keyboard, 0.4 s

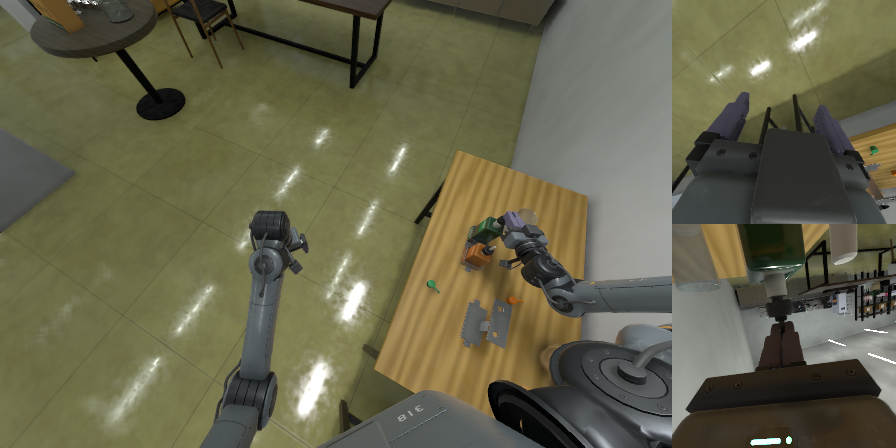R 572 655 332, 13 31 94, -99 0 14, 6. L -144 664 206, 0 100 0, 92 0 38, 94. Camera 1571, 0 91 42, 100 0 0

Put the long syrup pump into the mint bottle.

R> f10 k1 x1
